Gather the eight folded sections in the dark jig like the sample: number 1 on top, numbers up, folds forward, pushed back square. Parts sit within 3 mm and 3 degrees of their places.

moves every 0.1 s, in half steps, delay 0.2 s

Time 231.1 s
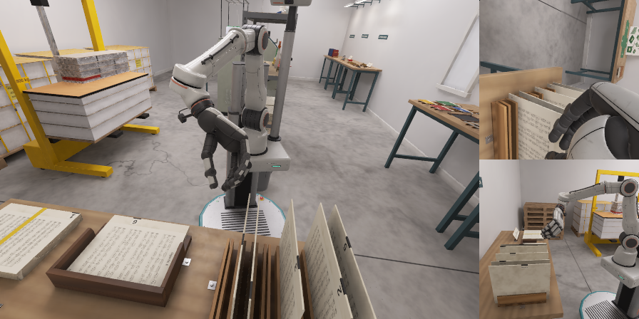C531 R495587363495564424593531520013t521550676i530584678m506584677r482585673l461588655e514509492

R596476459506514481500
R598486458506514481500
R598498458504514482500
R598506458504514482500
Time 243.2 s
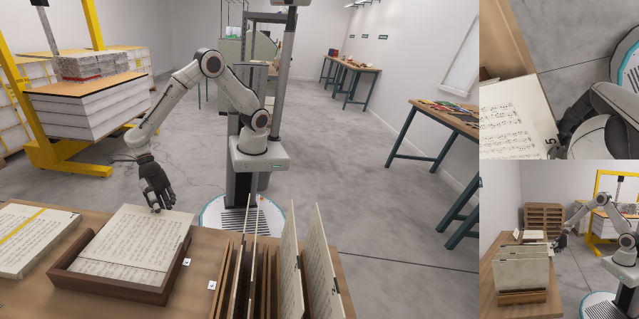C531 R433645393551520416499597522002t520556676i529578678m505581679r482574673l461576655e471531481

R505500509503504496500t501494500i500505500m500504500r500509500l500508500
R505498518505508493500t501494501i501505501m500502500l500508500
R507496530510512488500t501496501l500507500
R508494537513516482500
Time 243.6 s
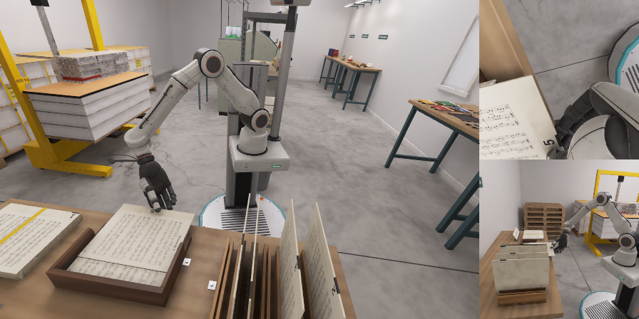C531 R433646395550520416502597524009t520552676i529581678m505584678r482581673l461583655e471531481

R509484529516520478500
R507474514518522479500
R508474503517522480500
R507478492514520479500
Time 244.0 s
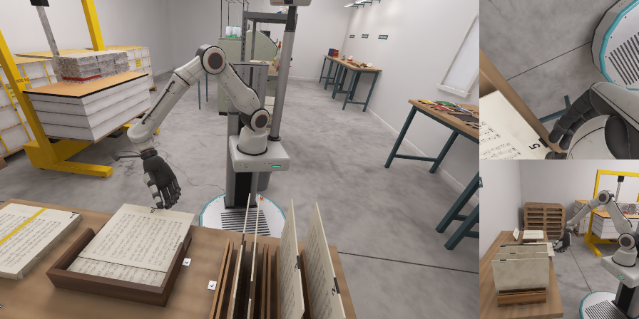C531 R434644401541523411519593532013t521549676i530584678m505584678r482585673l461588655e473528485

R501488472516520478500
R495494453516520478500
R495498444514518479500
R495498448512516480500
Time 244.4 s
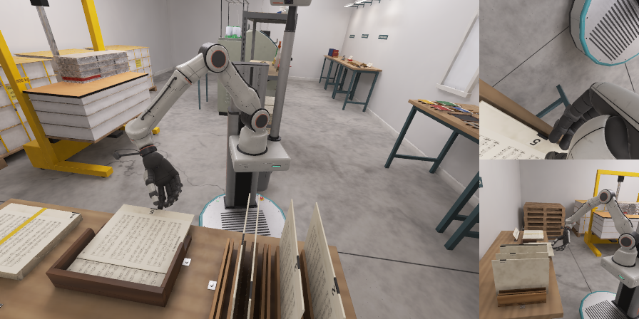C531 R434640397529529409539583539013t521549676i530584678m505584678r482585673l461588655e476527484

R496498457509512486500
R497498468503508494500
R500498482
hold
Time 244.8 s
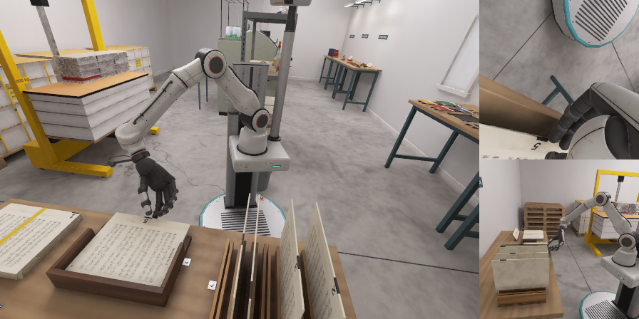C531 R432640386523534409554574541013t521549676i530584678m505584678r482585673l461588655e473531478

hold
hold
R503490505501504497500i501500499
R505478513502506495500
R514464518505510493500
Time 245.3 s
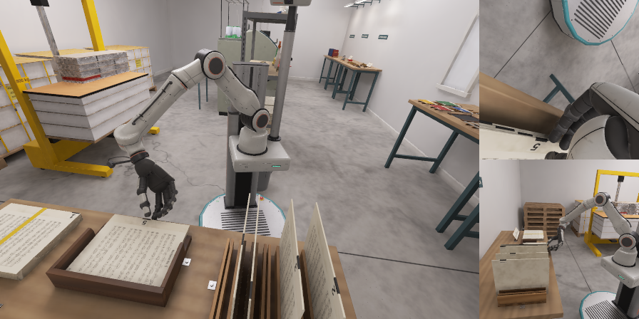C531 R432640385523534409554573541014t521549676i530584678m505584678r482585673l461588655e473532477

R528452515511514490500
R546442494517518489500i499500501
R561440470520520487500
R571438458520522487500
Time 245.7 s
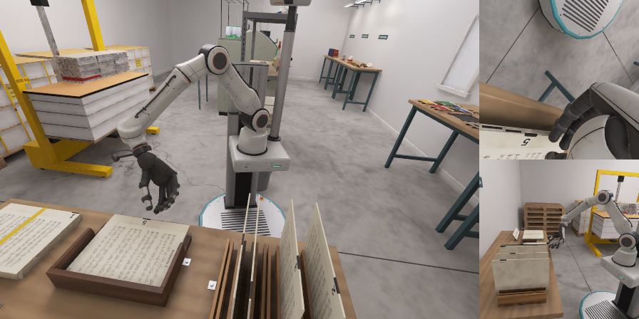C531 R435633388517537409562568539014t521549676i531584677m505584678r482585673l461588655e478526481

R570436457519524485500
R572434456518524482500
R570434457518522482500
R570434457517522480500
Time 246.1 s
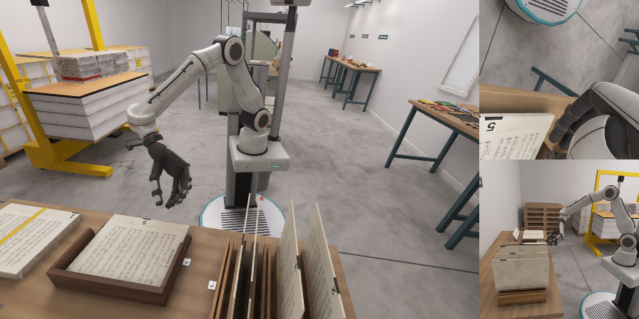C531 R448621380505550414575555536014t521549676i530584678m505584678r482585673l461588655e491518482

R572434456516522478500
R572434453514522479500
R571434454513522477500
R571434454512522476500
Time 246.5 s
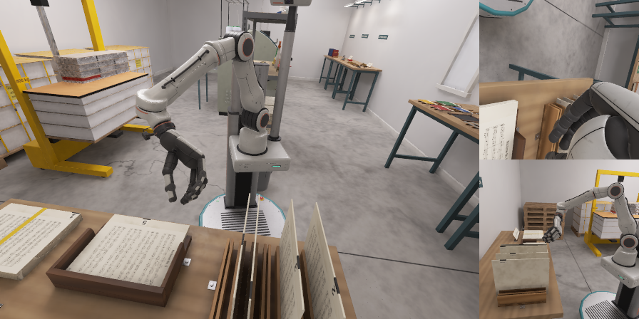C531 R464607371498562421588538527014t521549676i530584678m505584678r482585673l461588655e500515483

R572436453509522475500
R574446452508522476500
R576454451507522474500
R579464447507522474500
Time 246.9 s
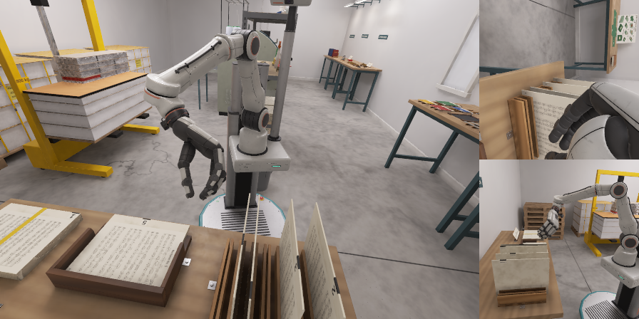C531 R479593361495570429597520513014t521549676i530584678m505584678r482585673l461588655e506514482

R580474446504520473500
R579488449502518474500
R572498456500518478500
R551502469499512485500
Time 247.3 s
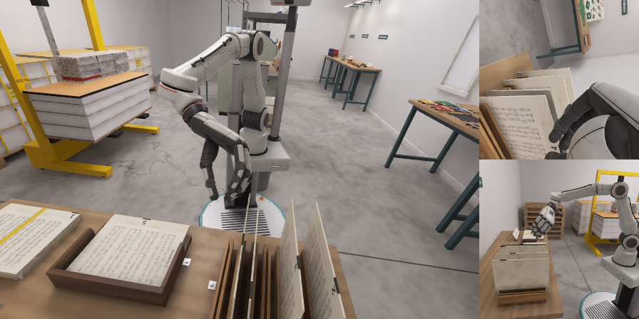C531 R497586350497575434600501497014t521549676i530584678m505584678r482585673l461588655e509514480

R529502482497506490500
R512502493
hold
R499498503
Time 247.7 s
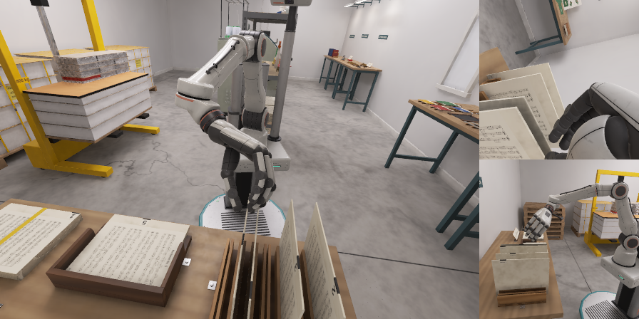C531 R509586342500576435599489487014t521549676i530584678m505584678r482585673l461588655e511514478

R499498503500500500500
R499498503
hold
hold
hold
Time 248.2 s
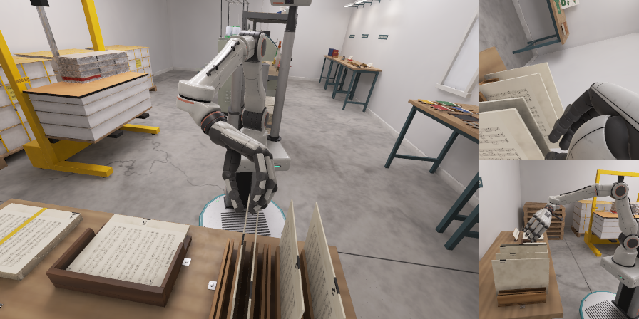C531 R509586342501576435598488487014t521549676i530584678m505584678r482585673l461588655e511514478

R499498503
hold
R499498503
hold
R499498503
hold
R499502498
R498508492
R497518481
R496530471
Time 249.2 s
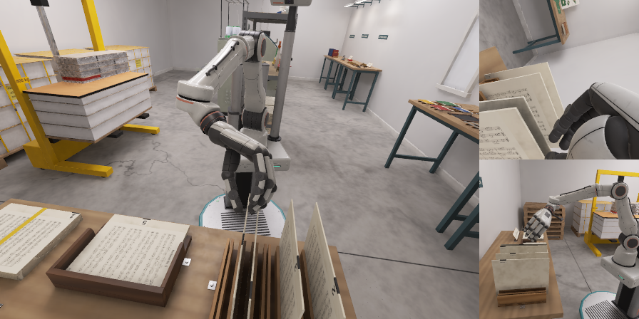C531 R509586342501576435598488487014t521549676i530584678m505584678r482585673l461588655e511515477

R493536465
R492534468
R491526475
R492520484
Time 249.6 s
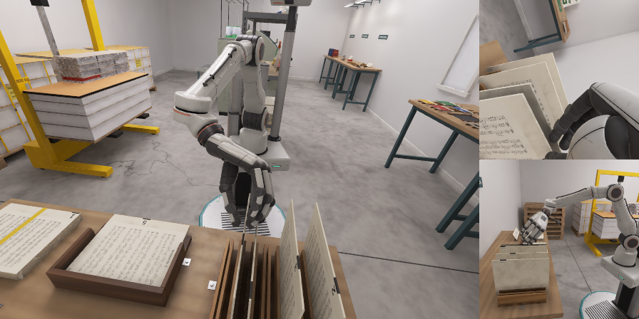C531 R508593336501576435598488487014t521549676i530584678m505584678r482585673l461588655e509518470

R494512492
hold
hold
hold
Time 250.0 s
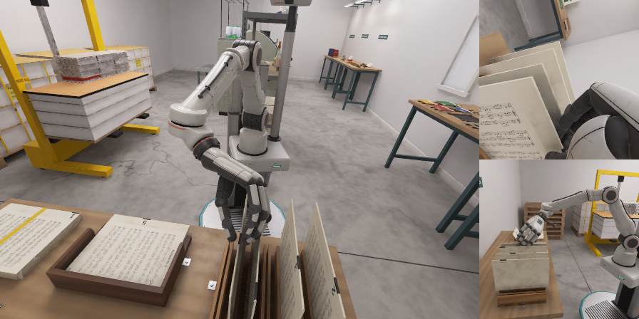C531 R506598331501576435598488487014t521549676i530584678m505584678r482585673l461588655e507521466

hold
hold
R501498502t500505500i500494500m500495500r500495500l500494500
R500498500
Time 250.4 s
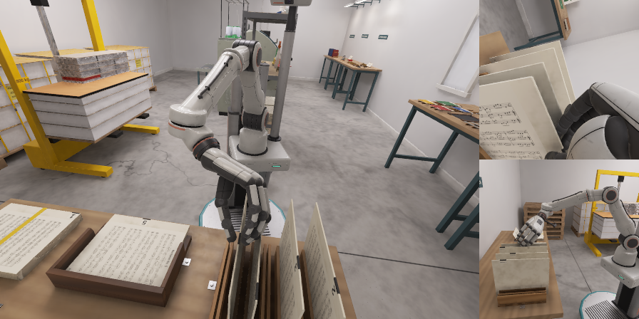C531 R506598331501576435598488487014t521549676i530584678m505584678r482585673l461588655e507521466

R500500500i500493499m500495500r500495500l500494500
R500500500t500504500i500493499m500495500r500495500l500494500
Rt500504500i500495500m500495500r500495500l500495500
R500498500t500499500i501500500m500498500r500495500
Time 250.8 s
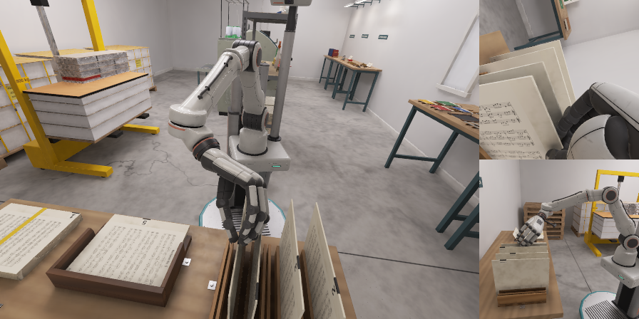C531 R506598331501576435598488487004t521554676i530578678m505579678r482580673l461582655e507522465

R502500499t501512496i500495498m501498498r500495500l500497499
R501498497t503524491i499489495m501495497r500497500
R500486500t504533486i498484493m501492496
R499468503m500491496
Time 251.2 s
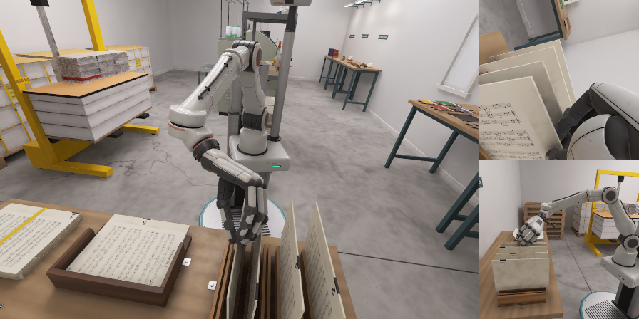C531 R506598330501576435598488487001t521554677i530576678m505577678r482574673l461577655e507522465

R499436503i499482492m500490495r500499500l500499500
R499414503
R495406507499500503500r501495498
R489418513500496504500
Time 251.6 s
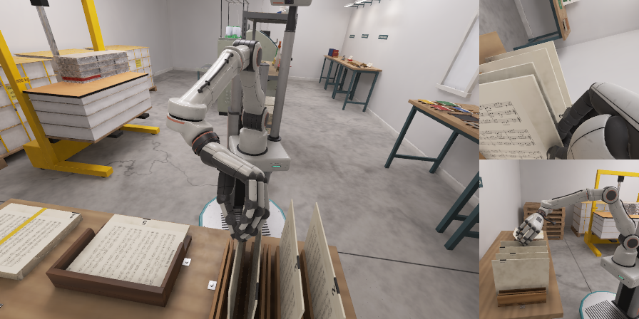C531 R506591330501576435598488487000t521557676i530575678m505578678r482572673l461575655e507521466

R475448525500488509500
R460480537501480515500
R448500548501476520500
R443510555500472521500
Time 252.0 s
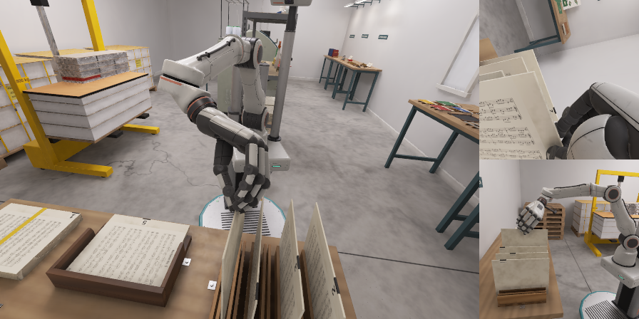C531 R503575333500576435599492491000t522557676i532576678m505577677r483570672l461574655e507519469

R439514559499472523500
R439514559497472524500
R441512560497470524500
R438514562497470524500
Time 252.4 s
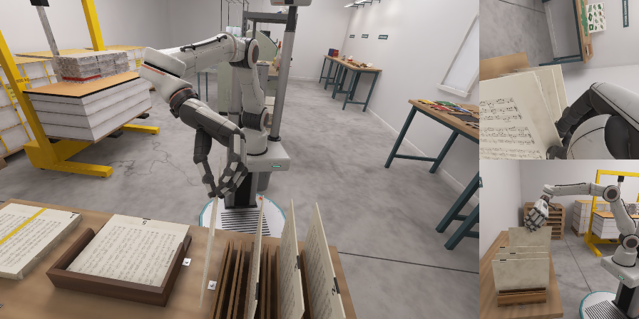C531 R491576344501576435599508511000t523557676i532576678m505576677r483570672l461574655e504519471

R439514559494472523500
R439514561494472523500t502530487i497480492m501491496r500499499
R440514561494470523500
R438516562492470523500
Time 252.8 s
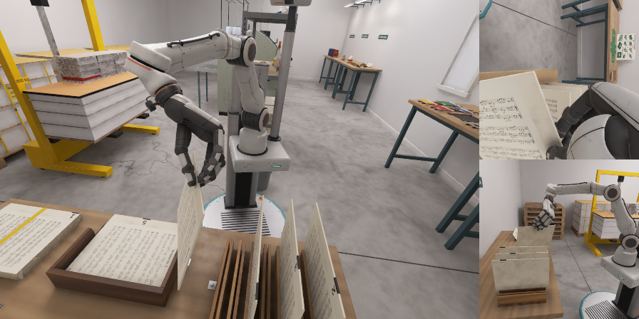C531 R477579356502573431591527531000t523557676i532576678m505576677r483569672l461574655e501518474

R439516559489472522500
R442516558489472522500
R447516555487470523500
R448520552486470521500
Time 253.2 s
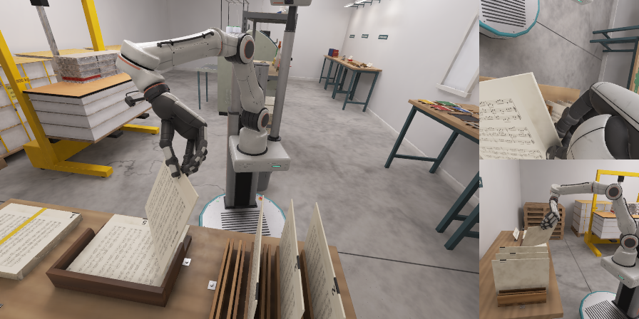C531 R464582369506568427576544547000t523557676i532576678m506576678r483569671l461574655e500516479

R453520547485472519500
R455522544484472517500
R460522539482474516500
R463522537482474516500
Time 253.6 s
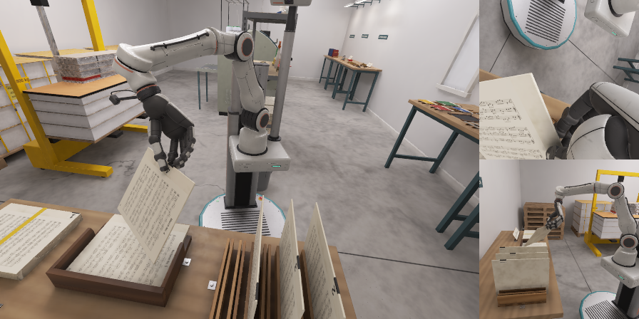C531 R453586379514560422556560557000t523557676i532576678m506576678r483569671l461574655e499515484

R466524534482472516500
R470524529481474515500
R473526526480474513500
R475526525479472511500
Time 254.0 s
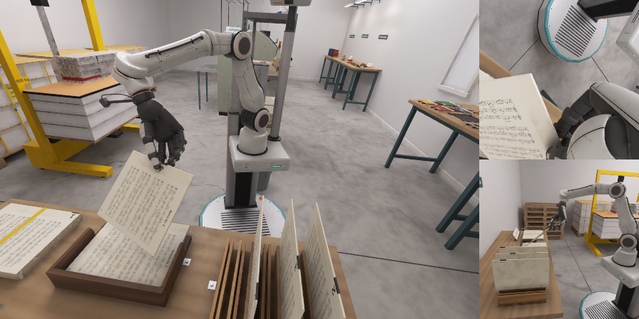C531 R444591387526551418536574557000t523557676i532576678m506576678r483569671l461574655e497514488

R474528523479472511500i496480490
R475528522476474510500
R476526519477476508500
R478524518480478506500
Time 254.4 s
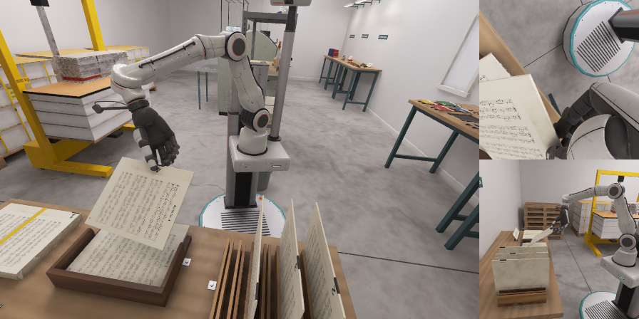C531 R439597392540540418518585550000t523557676i531576678m506576677r483569671l461574655e492516489

R484514513485484506500
R493508508490490503500
hold
R501500502498500501500
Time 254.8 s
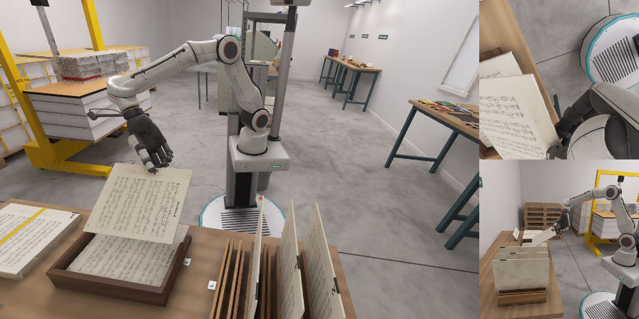C531 R434602396553530420506592539000t522557676i529577678m506575677r483568671l461574655e486519488

R503496501
hold
hold
hold
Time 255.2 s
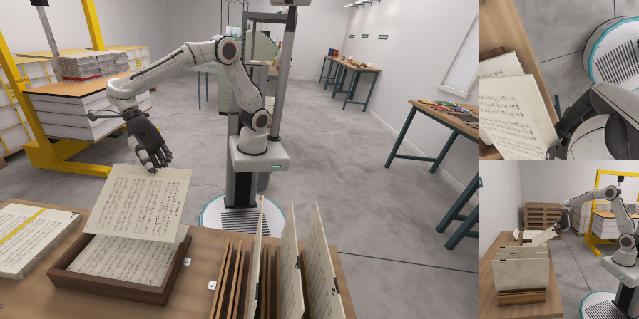C531 R434603396554529421505593537000t522557676i529577678m506575677r483568671l461574655e485519488

R503498501498500501500t502529488m501493497
R504498498
hold
hold
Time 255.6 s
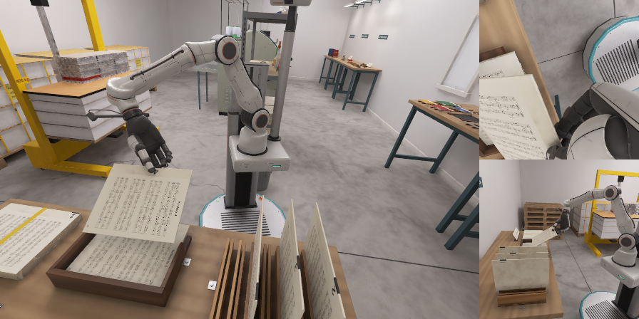C531 R434603396554529421505593537000t522557676i529577678m506575677r483568671l461574655e485519488

hold
R502506495499500503500
R499520485500502504500
R496540475500502504500
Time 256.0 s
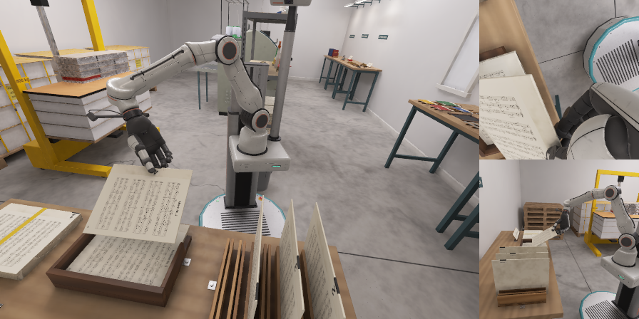C531 R434603396554529421505593537000t522557676i529577678m506575677r483568671l461574655e485519488

R494558471499502507500
R499574485497502506500
R504584503493502504500
R504594516488502502500
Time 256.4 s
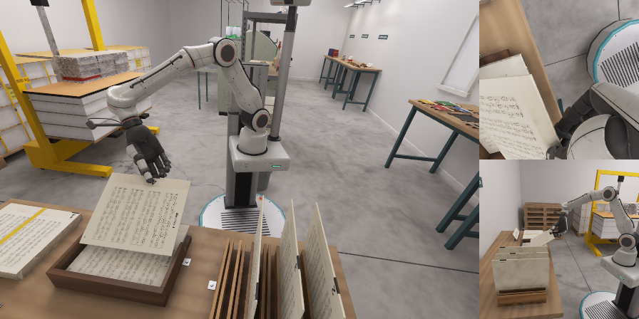C531 R433611391552531420502593537000t522557676i529577678m506575677r483568671l461574655e483522485

R506598520484502504500
R504590516484502504500
R503574510486502503500t502529488i499480492r501497499
R502550504
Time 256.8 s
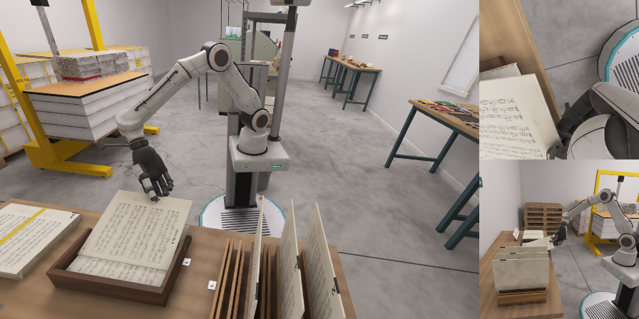C531 R433632392552525418500596529000t521557676i529576677m506576678r483570672l461574655e477526483

R503530501
R501510502501502502500
R501502502i498482492r501494497
hold
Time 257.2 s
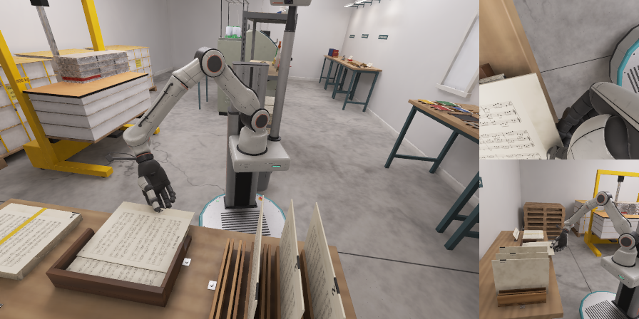C531 R433644393551519416499598522000t521557676i531575678m506577679r483572673l461574655e472531481

R503498501502502499500
Rt502522491i498486494m500493496r500498499
Rt501507498i499495498m500497499r499503502
R500500500t500499500i500501500m501500500r499506502
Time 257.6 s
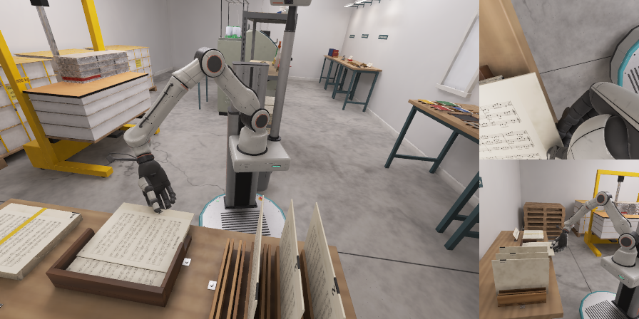C531 R433644393551520416499598522000t521557676i531575678m506578679r484566670l461574655e472530481

Rt500498500i500501500m500501500r500506502l500502500
R503500501t500498500i500501500m500501500r500505501l500503500
R503500501t500498500i500502500m500502500r500504500l500504500
R504500503502500499500t500494500i500507500m500505499r500508500l500508500
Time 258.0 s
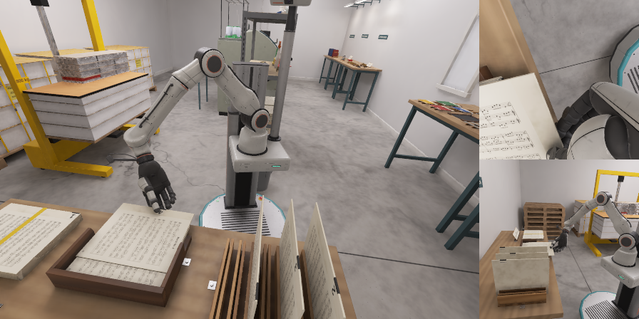C531 R433644393551520416499597522002t521555676i531577678m507579679r483571672l461575655e472531481

R503500510503502496500i499507500r500510500l500509500
R505498518506506495500t500496500i499505500m499503499r500509501l500508500
R506496529510514488500
R510494536513518482500
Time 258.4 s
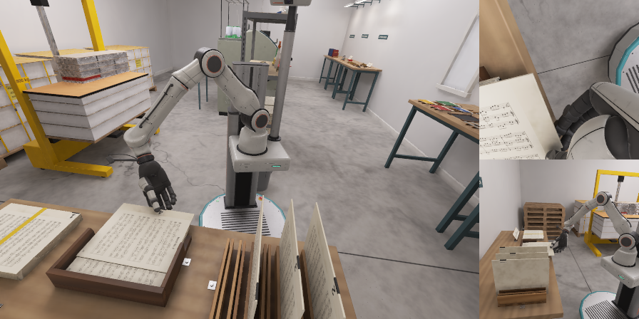C531 R433645394550520416500597523012t521550676i531582678m507584678r483580672l461583655e472531481

R508484528514520479500
R507476514516522478500
R506474503517520480500
R506478495516518478500
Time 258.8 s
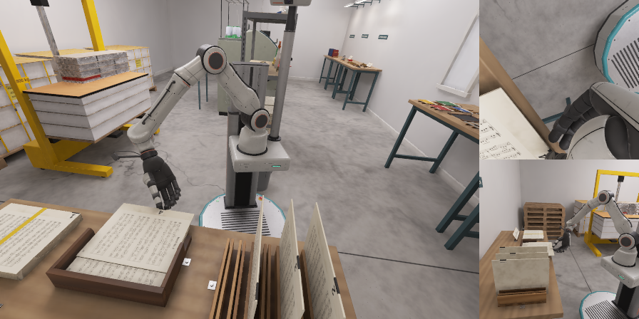C531 R434644400542522412516594531014t521549676i530584678m506584678r483585673l461587655e474528485

R500486475516520478500
R496494454516520478500
R496498446514518479500
R495498448510518481500i499500500
